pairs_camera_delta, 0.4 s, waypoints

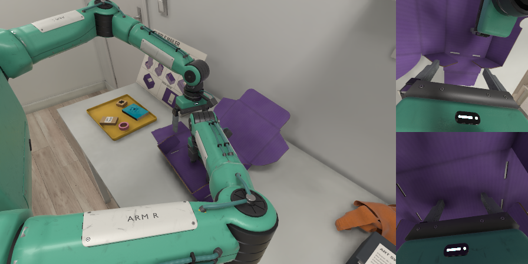R 11 132 834, -2 76 65, 53 56 -63, 92. L -32 -27 875, -12 79 60, -84 24 -49, 110. Base. Camera 660, 2 -76 -65

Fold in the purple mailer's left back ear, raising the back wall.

R: position x=+2 y=+17 z=+10 rotation rx=-1.9 ry=+1.4 rz=+0.5 grip=+1 | L: position x=-23 y=+22 z=+3 rotation rx=-0.7 ry=-0.7 rz=+0.7 | base forward=+0 left=+0 turn_left=+0.0
